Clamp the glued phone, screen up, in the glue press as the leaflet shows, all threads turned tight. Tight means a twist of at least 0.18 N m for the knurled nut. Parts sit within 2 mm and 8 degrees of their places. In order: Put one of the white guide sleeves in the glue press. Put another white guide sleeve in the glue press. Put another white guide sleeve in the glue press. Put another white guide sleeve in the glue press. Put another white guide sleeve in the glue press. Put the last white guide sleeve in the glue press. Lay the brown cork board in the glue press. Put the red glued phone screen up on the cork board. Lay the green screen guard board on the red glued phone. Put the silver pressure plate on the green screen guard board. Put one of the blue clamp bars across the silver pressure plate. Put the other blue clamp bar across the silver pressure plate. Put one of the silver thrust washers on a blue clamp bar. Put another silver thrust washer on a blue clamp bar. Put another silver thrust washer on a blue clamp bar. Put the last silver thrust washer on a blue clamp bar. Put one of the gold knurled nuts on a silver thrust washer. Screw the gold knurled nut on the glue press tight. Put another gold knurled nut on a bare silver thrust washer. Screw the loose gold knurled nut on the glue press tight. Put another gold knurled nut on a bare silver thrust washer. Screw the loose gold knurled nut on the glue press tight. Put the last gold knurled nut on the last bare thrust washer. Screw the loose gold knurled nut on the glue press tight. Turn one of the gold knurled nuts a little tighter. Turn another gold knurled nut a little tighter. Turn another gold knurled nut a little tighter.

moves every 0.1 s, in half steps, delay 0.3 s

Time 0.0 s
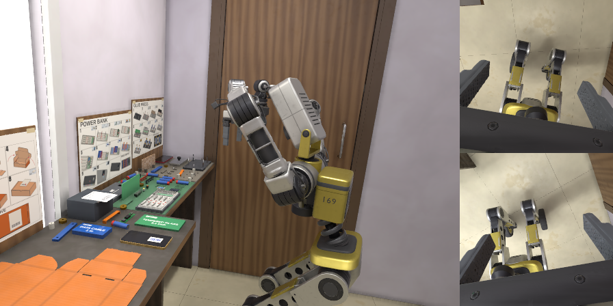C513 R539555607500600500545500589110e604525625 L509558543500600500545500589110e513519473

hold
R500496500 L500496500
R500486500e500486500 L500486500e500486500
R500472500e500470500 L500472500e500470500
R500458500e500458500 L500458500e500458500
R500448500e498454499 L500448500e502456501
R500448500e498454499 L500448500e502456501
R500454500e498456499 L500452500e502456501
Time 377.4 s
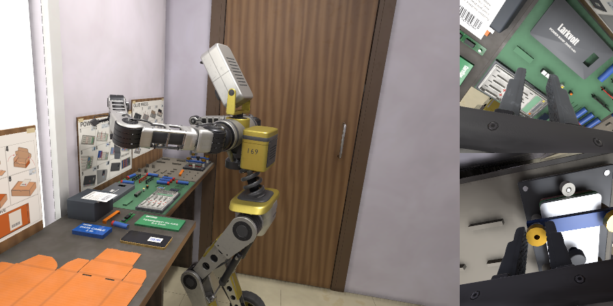C513 R452615713500600500597500478023e520553693 L393581542500600500470500595027e425543479

R499502497500602500500
R499502497500602500500e503496499
R499502497500602500500
R498502499499602502500
R497502498502602501500
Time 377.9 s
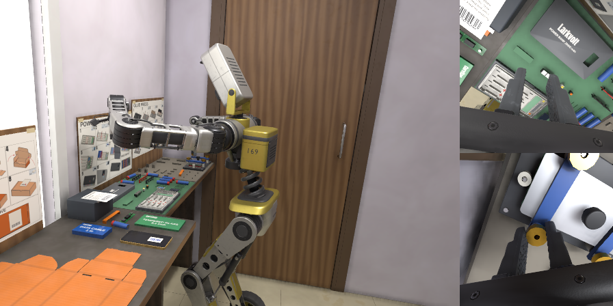C513 R452615713500600500541500409023e521553693 L393581542500600500470500595027e425543479

R497502498502602501500
R497500498500594500500
R498500499499560502500
R497500501499520502510
R497500501500482500509
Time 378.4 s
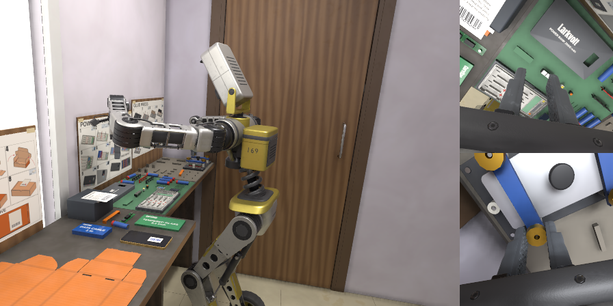C513 R452615712500600500451500413023e521553693 L393581542500600500470500595027e425543479

R499500502500458500500
R501500503500448500500e497496501
R499500504500444500500
R499498502500426500500
R498500499500406500500
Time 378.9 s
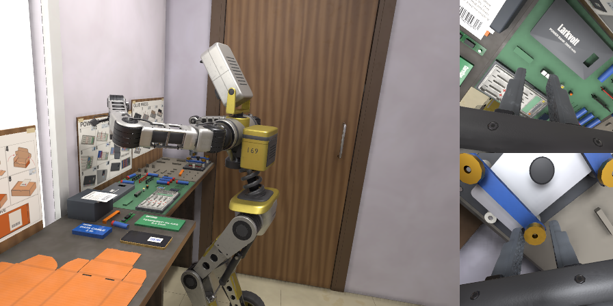C513 R452615712500600500441500419032e521553693 L393581542500600500470500595027e425543479

R500500500500396500500
R500500500500394500500
R500500500500394500500
R500500500500394500500e500496500
R500500500500394500500
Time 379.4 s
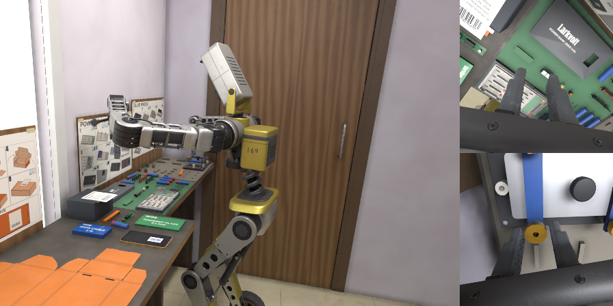C513 R451615712500600500510500401032e520553693 L393581542500600500470500595027e425543479

R500500500500394500500
R500500500500392500500
R500500500500392500500
R500500500500394500500
R500500500500394500500
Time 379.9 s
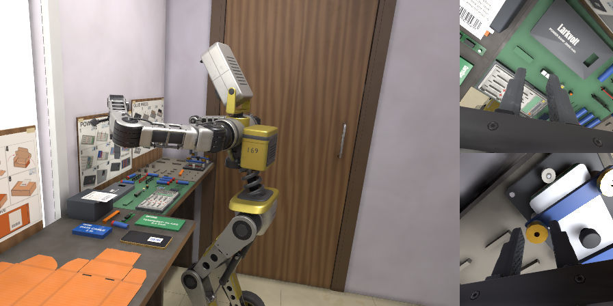C513 R451615713500600500588500452032e520553693 L393581542500600500470500595027e425543479

R500500500500394500500e500496500
R500500500500394500500
R500500500500394500500
R502502501501402498500
R500500500501438498500
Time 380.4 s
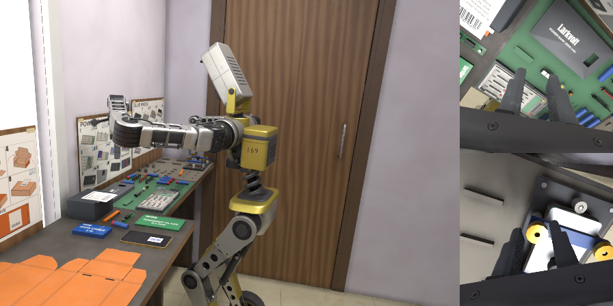C513 R451615712500600500589500546032e521553693 L393581542500600500470500595027e425543479

R500500500500482500484
R500500500500538500500
R500500500499582502500
R500500500500604500500e500496500
R500500500500606500500
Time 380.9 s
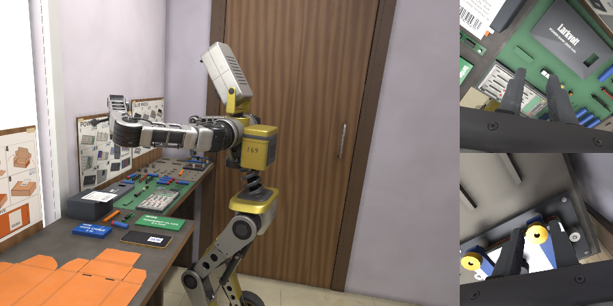C513 R451615713500600501542499591025e520553693 L393581542500600500470500595027e425543479

R498500499500606500500
R498500499500606500500
R498500499500606500500
R498500499500606500500
R498500499500606500500e500496500
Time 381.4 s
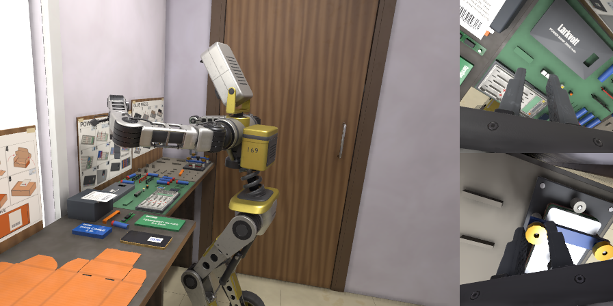C513 R452615713500600500596499527025e520553693 L393581542500600500470500595027e425543479

R498500499502608501500
R498500499502608501500
R498500499499606502500
R498500499499606502500
R497500501502606501500
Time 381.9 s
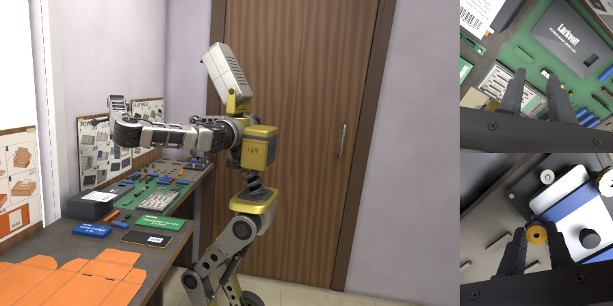C513 R452615713500600500576500435025e520553693 L393581542500600500470500595027e425543479

R497500501502606501500e502492501
R497500501502606501500
R497500501500606500500
R497500501500600500500
R497500501502564501500
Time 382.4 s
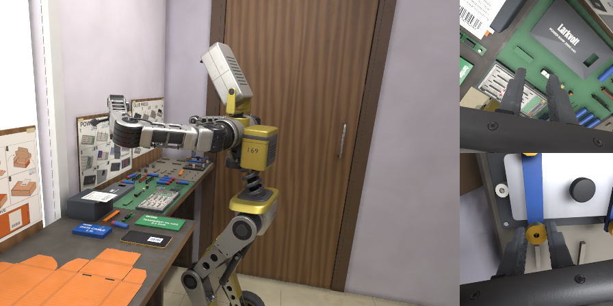C513 R452615712500600500489500401025e521553693 L393581542500600500470500595027e425543479

hold
hold
hold
R497500501500456500510
R497500501500414500507
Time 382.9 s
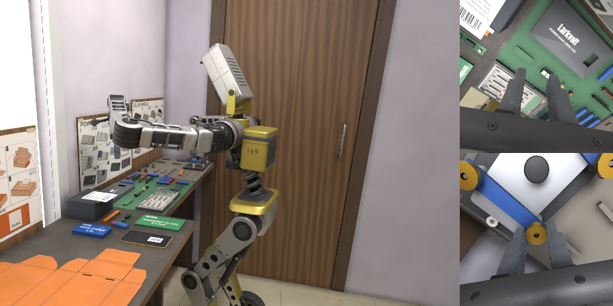C513 R452615712500600500430500429025e521552693 L393581542500600500470500595027e425543479

R499500502502394501500
R502500501502394501500
R500500500500394500500
R500500500498394499500
R500500500500394500500e500496500
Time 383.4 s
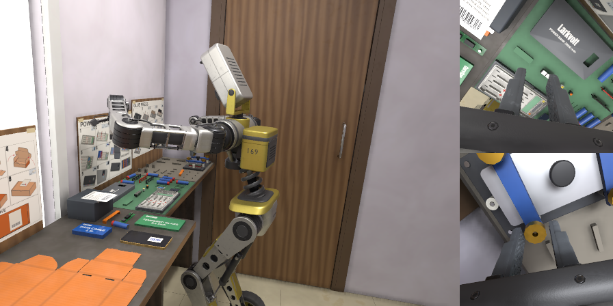C513 R451615712500600500472500404032e520553693 L393581542500600500470500595027e425543479

R500500500500394500500
R500500500500394500500
R500502500500394500500
R500500500500394500500
R500500500500394500500
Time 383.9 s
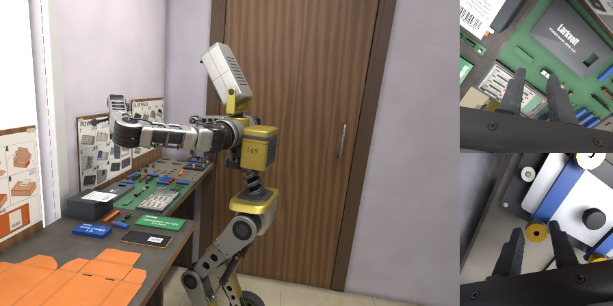C513 R451615712500600500563500423032e521553693 L393581542500600500470500595027e425543479

R500500500500392500500
R500500500501392498500e500492500
R502500501501394498500
R500498500500394500500
R500500500500394500500
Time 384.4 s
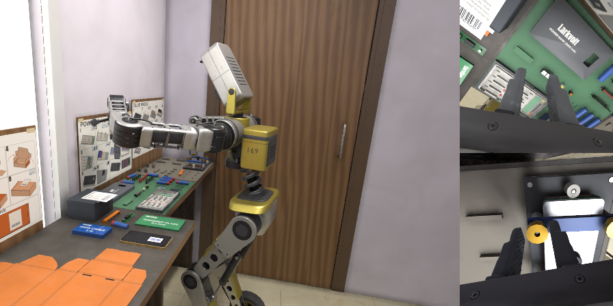C513 R451615712500600500600500509032e521553693 L393581542500600500470500595027e425543479

R500500500500402500500
R500500500500438500500
R500500500500482500484
R500500500500538500500
R500500500500582500500
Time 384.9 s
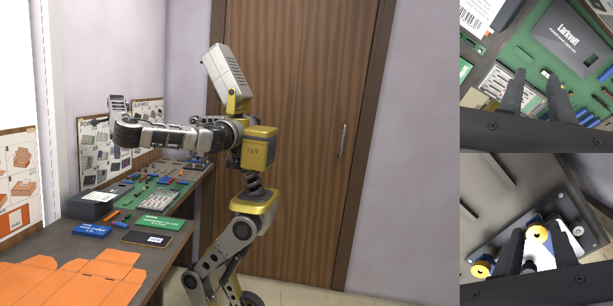C513 R451615712500600500550500586032e521553693 L393581542500600500470500595027e425543479

R500500500500604500500
R498500499500606500500
R498500499500606500500e500492500
R498500499499606502500
R498500499499606502500
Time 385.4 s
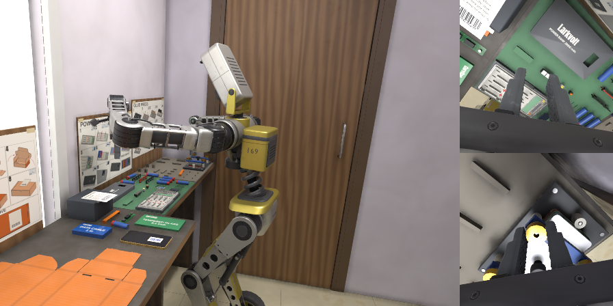C513 R452615713500600501579500561024e521553693 L393581542500600500470500595027e425543479

R500500500500606500490
R498500499500608500500
R497500501500608500500
R497500501500606500500
R497500501502606501500
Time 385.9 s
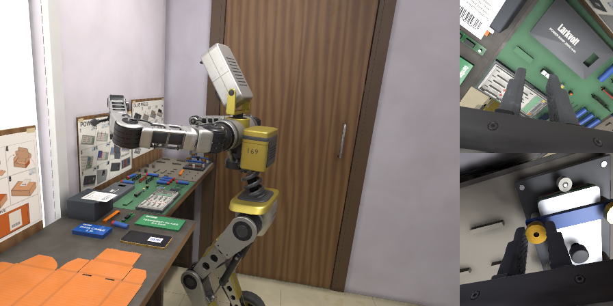C513 R452615713500600500595500469023e520552693 L393581542500600500470500595027e425543479

R498500499502606501500
R498500499502606501500
R498500499499606502500e500496500
R498500499499606502500
R498500499502606501500
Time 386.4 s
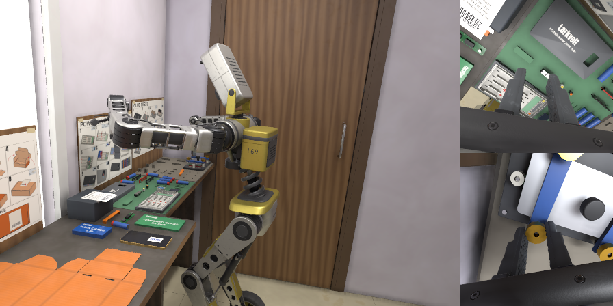C513 R452615713500600500528500404023e520553693 L393581542500600500470500595027e425543479

R498500499500600500500
R498500499500564500500
R498500499500518500510
R498500499500460500509
R502500501500416500500
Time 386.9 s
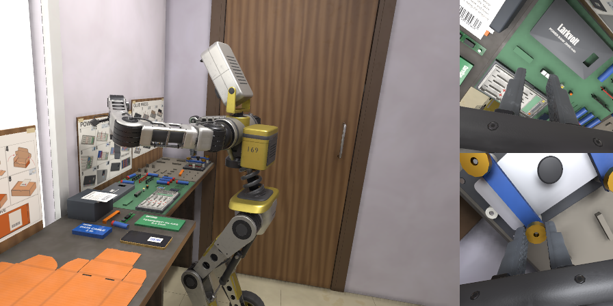C513 R452615713500600500438500422023e521553693 L393581542500600500470500595027e425542479

R502500501500398500500
R502500501500394500500
R500500500500394500500e502492501
R500500500500394500500
R499500502500394500500
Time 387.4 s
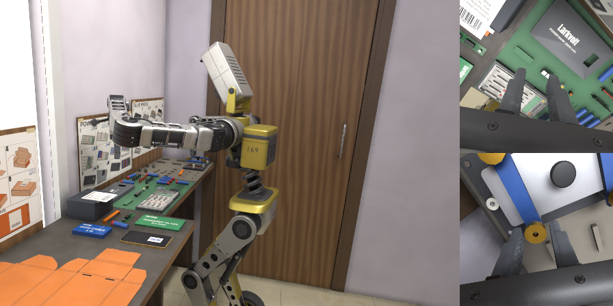C513 R451615712500600500472500404032e521553693 L393581542500600500470500595027e425542479

R500500500500394500500
R500500500500394500500
R500500500500394500500
R500500500500394500500
R500500500501394498500
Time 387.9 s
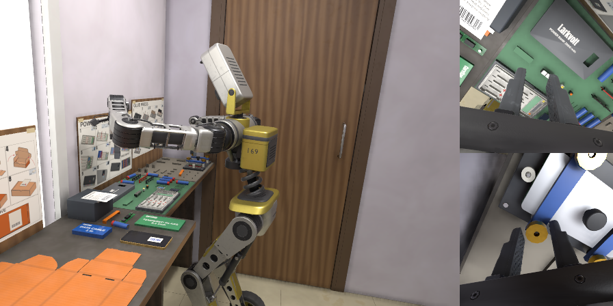C513 R451615712500600500564500423032e521553693 L393581542500600500470500595027e425543479

R500500500501394498500
R500500500500394500500
R500500500500394500500e500496500
R500500500500394500500
R500500500500394500500
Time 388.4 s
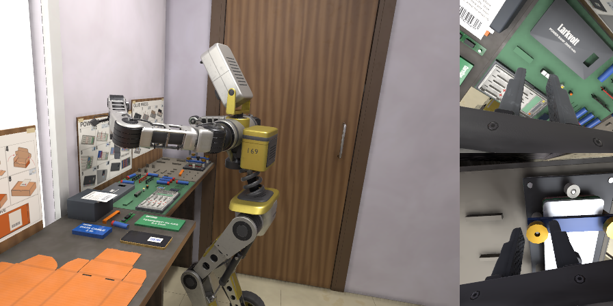C513 R451615712500600501600500509032e520553693 L393581542500600500470500595027e425543479

R502502501500400500500
R502500501500436500500
R500500500500482500484
R500500500500540500500
R500500500500584500500
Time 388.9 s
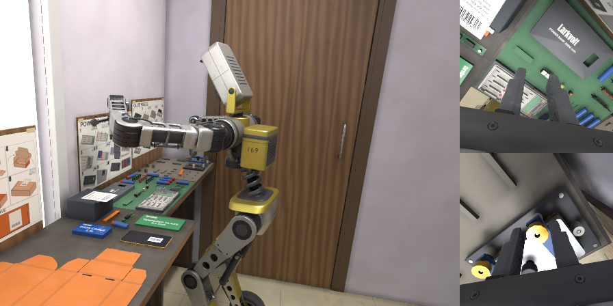C513 R451615713500600500550500586032e521553693 L393581542500600500470500595027e425543479

R500500500500602500500e497496501
R498500499500606500500
R498500499500606500500
R498500499500606500500
R498500499500606500500
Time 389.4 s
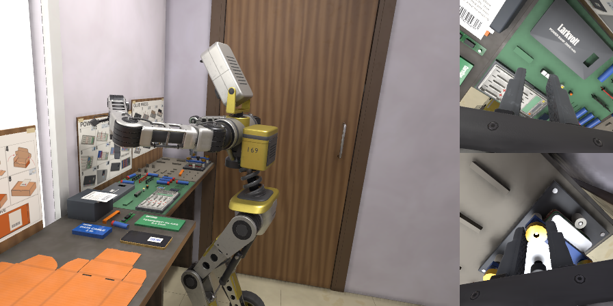C513 R452615713500600500579500561025e521553693 L393581542500600500470500595027e425543479

R498500499500606500500
R498500499499606502500e502492501
R498500499499606502500
R498500499500606500500
R498500499500606500500
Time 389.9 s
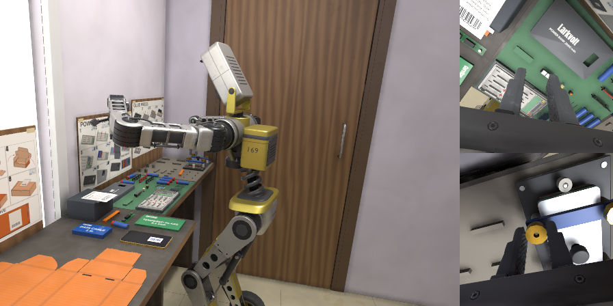C513 R452615713500600500595500469025e521553693 L393581542500600500470500595027e425543479

R498500499499608502500
R497500501499608502500
R497500501500606500500
R497500501500606500500
R497500501502606501500
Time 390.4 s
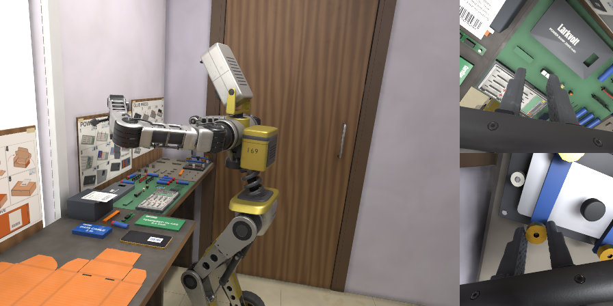C513 R452615713500600500528500404025e521552693 L393581542500600500470500595027e425543479

R497500501502600501500
R497500501502564501500
hold
hold
hold
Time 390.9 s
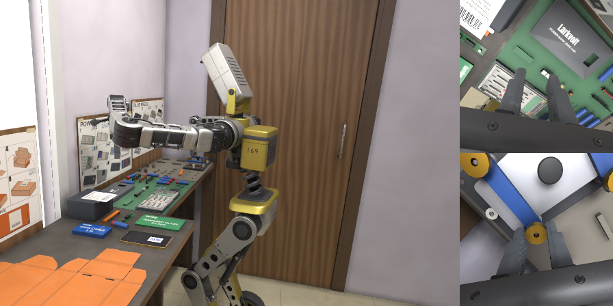C513 R452615712500600500438500422025e521553693 L393581542500600500470500595027e425543479

R497500501500456500510
R497500501500414500507e500492500
R499500502500394500500
R500500500500392500500
R500500500500394500500
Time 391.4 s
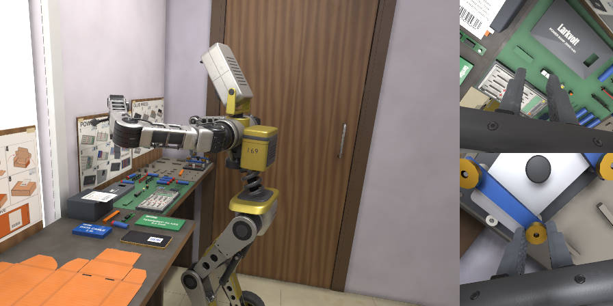C513 R452615712500600500438500422033e521553693 L393581542500600500470500595027e425543479

R500500500500394500500
R500500500500394500500
R502500501500394500500
R502500501500394500500
R500502500500394500500
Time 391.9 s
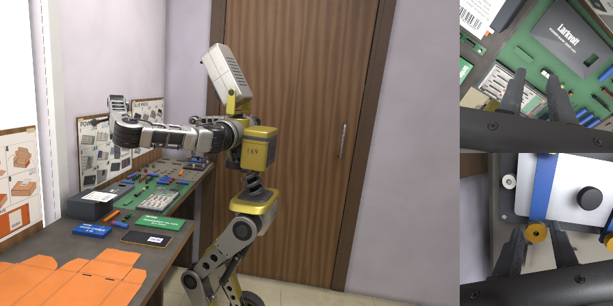C513 R451615712500600500530500404032e520553693 L393581542500600500470500595027e425543479

R500502500500394500500
R500500500500394500500e497494501
R500498500500394500500
R500498500500394500500
R500502500500394500500
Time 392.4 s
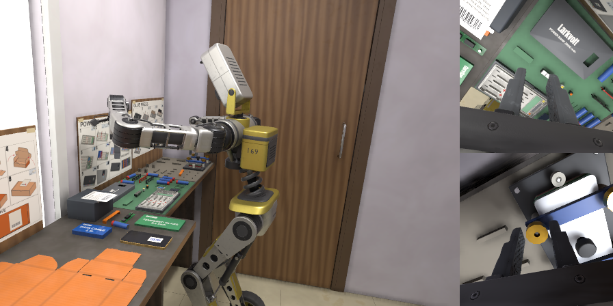C513 R451615713500600500596500470032e521553693 L393581542500600500470500595027e425543479

R500500500500394500500
R500500500501394498500
R500500500501400498500
R500500500500436500500
R500500500500482500484
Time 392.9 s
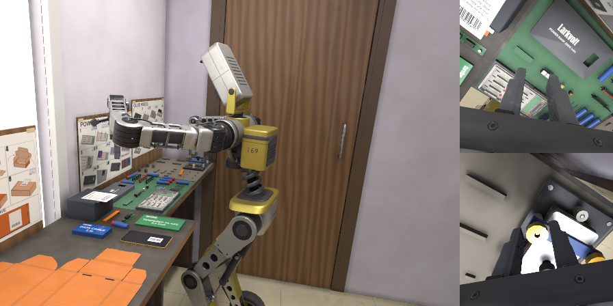C513 R451615713500600500578500562032e521553693 L393581542500600500470500595027e425543479

R500500500500540500500
R500500500500582500500e500496500
R500500500500602500500
R500500500500606500500
R498500499500608500500
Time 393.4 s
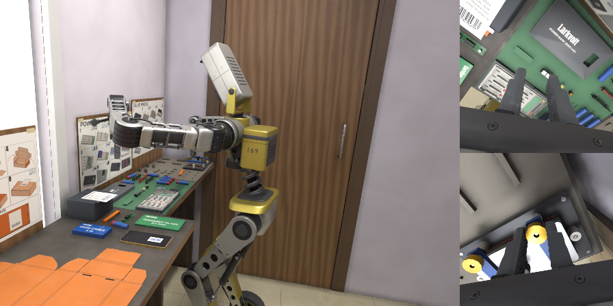C513 R451615713500600500552500586024e521553693 L393581542500600500470500595027e425543479

R498500499500606500500
R498500499500606500500
R498500499499606502500e502492501
R498500499499606502500
R498500499500606500500
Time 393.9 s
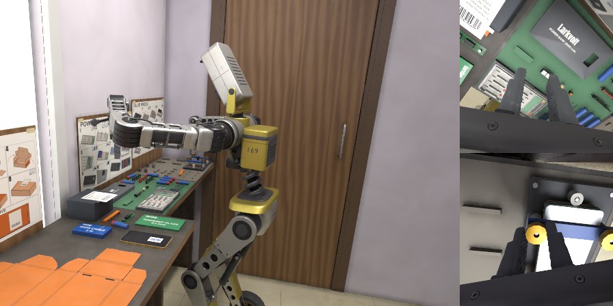C513 R452615713500600500600500507024e520553693 L393581542500600500470500595027e425543479

R498500499500606500500
R497500501502606501490
R499500502502606501500
R499500502502608501500
R500500500500608500500
